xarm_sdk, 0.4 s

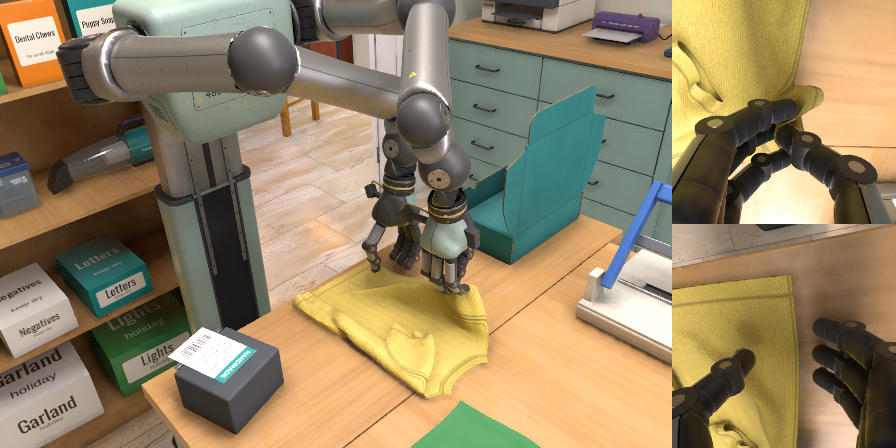R 448 94 36, 1 -19 -98, 9 98 -19, 45, tips 0 -32 145, 23 31 147, 0 30 147, -23 31 147. L 619 80 84, 0 14 -99, -6 99 14, 0, tips 0 3 143, 23 1 144, 0 -13 148, -23 2 144. Base. Camera 1128 -559 706, -67 52 -52, 65 76 -7
right.set_servo_cartesian([448.4, 94.3, 35.6, -169.0, 1.3, 175.0])
right.set_gripper_position(302)
right.move_thumb(0.0, -32.2, 145.2)
right.move_index(23.0, 30.6, 146.7)
right.move_middle(0.0, 30.4, 147.0)
right.move_ring(-23.0, 30.7, 146.7)
left.set_servo_cartesian([618.7, 79.6, 83.8, 171.9, 0.3, -176.6])
left.set_gripper_position(0)
left.move_thumb(0.0, 3.1, 142.5)
left.move_index(23.0, 0.6, 143.5)
left.move_middle(0.0, -12.7, 147.9)
left.move_ring(-23.0, 2.2, 143.6)
base.move(0.0, 0.0, 0.0)

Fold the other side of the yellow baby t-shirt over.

right.set_servo_cartesian([447.9, 94.0, 29.3, -169.0, 1.3, 175.0])
right.move_thumb(0.0, -31.9, 145.2)
right.move_index(23.0, 30.7, 146.7)
right.move_middle(0.0, 30.1, 147.0)
right.move_ring(-23.0, 30.8, 146.7)
left.set_servo_cartesian([618.7, 79.5, 83.8, 171.9, 0.3, -176.6])
left.set_gripper_position(3)
left.move_thumb(0.0, -6.8, 137.3)
left.move_index(23.0, 0.9, 143.5)
left.move_middle(0.0, 1.3, 142.9)
left.move_ring(-23.0, 2.4, 143.6)
